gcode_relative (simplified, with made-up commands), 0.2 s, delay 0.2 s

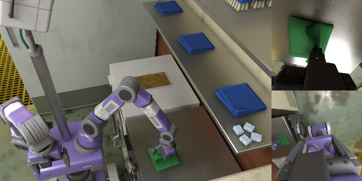R 363 9 1302, 0 0 -100, 0 -100 0, 94. L 222 519 912, 1 0 -100, 100 9 1, 8. Camera 835 198 2091, -69 17 -70, 25 97 0

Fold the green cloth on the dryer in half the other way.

T2 G91 G1 X2.6 Y0.0 Z-7.2
